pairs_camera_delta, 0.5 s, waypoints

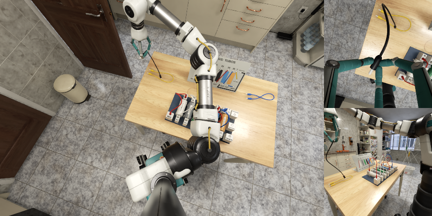R -114 -313 876, -1 36 93, 87 46 -17, 9, tips 0 -16 199, 7 6 197, -6 6 197. Base. Camera 1121, 0 -36 -93

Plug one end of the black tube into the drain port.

position x=-41 y=+46 z=-46 rotation rx=-0.5 ry=-11.6 rz=-30.0 grip=-4 thumb thumb_x=+0 thumb_y=+22 thumb_z=-8 index index_x=+1 index_y=-14 index_z=-2 middle middle_x=-1 middle_y=-14 middle_z=-2 | base forward=+0 left=+0 turn_left=+0.0
